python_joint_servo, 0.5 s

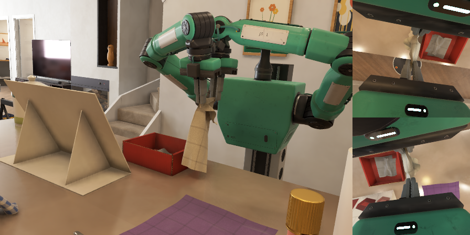R joints 119 11 -94 70 -53 106 63, 575 -3 1169, -21 0 -98, 1 100 -1, 3. L joints 123 18 -89 96 120 -97 79, 489 0 1171, 5 1 -100, -2 -100 -1, 9. Torso joints 551. Base. Camera 1329 427 1286, -81 -55 -20, -57 82 6
right.servo_j([2.071, 0.195, -1.649, 1.224, -0.925, 1.858, 1.107])
right.gripper.move(0.003)
left.servo_j([2.152, 0.316, -1.558, 1.672, 2.088, -1.695, 1.372])
left.gripper.move(0.009)
torso.move(0.551)
base.move(0.000, 0.000, 0.000)

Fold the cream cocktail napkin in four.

right.gripper.move(0.000)
left.gripper.move(0.004)
